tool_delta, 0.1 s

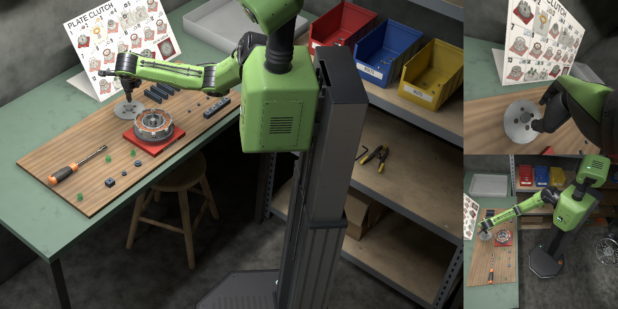R -298 1376 1741, 0 100 0, -1 0 100, 22, tips 15 21 125, 15 73 126, 6 44 74, -10 40 66. Base. Camera 2317, 3 69 73, 100 -4 0

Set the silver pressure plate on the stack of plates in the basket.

R503500516500500494499t500500500i500499500m500500500r500501500 B500500500
